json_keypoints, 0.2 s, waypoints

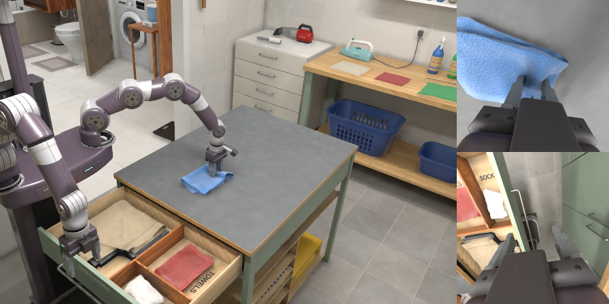R 452 -176 981, 0 0 -100, 0 -100 0, 78. L 339 583 864, 0 0 -100, 2 100 0, 40. Base. Camera 1283 -611 1911, -50 69 -52, 79 61 4
{"right": {"points": [452.7, -176.0, 1100.7, 452.4, -127.2, 980.6, 452.3, -225.5, 980.9]}, "left": {"points": [339.0, 582.7, 984.5, 339.3, 612.3, 864.4, 338.3, 552.8, 864.5]}, "base": [0.0, 0.0, 0.000]}

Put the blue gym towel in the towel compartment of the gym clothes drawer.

{"right": {"points": [452.8, -175.4, 1100.7, 452.5, -126.7, 980.6, 452.5, -225.1, 980.9]}, "left": {"points": [338.3, 582.1, 981.3, 338.8, 609.6, 861.5, 337.8, 557.0, 861.0]}, "base": [-0.2, 0.0, 0.000]}
